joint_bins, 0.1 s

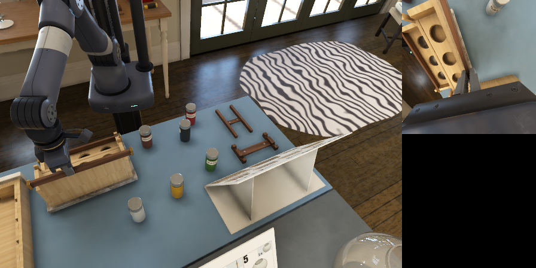R joints 10 42 63 0 74 -114, 594 -89 193, 1 0 -100, 97 25 1, 7. Torso joints 542. Base. Camera 1051 166 820, -63 18 -75, 21 98 5

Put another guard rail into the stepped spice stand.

134 119 145 129 121 121 0 128 128 128 128
